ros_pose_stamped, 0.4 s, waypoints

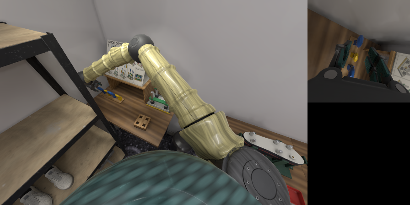R 981 132 169, 60 -9 -80, 54 -69 48, 50. Base. Head -25 48. Camera 122 -32 754, 61 -28 -74, -41 -91 0
pose: {position: {x: 0.9806, y: 0.1318, z: 0.1692}, orientation: {x: 0.878, y: 0.356, z: 0.274, w: 0.164}}
gripper: {position: 0.0500}
base: {forward: 0.0000, left: 0.0000, turn_left: 0.000}
head: {pan: -0.428, tilt: 0.839}

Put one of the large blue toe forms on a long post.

pose: {position: {x: 1.0038, y: 0.1389, z: 0.1492}, orientation: {x: 0.875, y: 0.356, z: 0.280, w: 0.172}}
head: {pan: -0.426, tilt: 0.839}
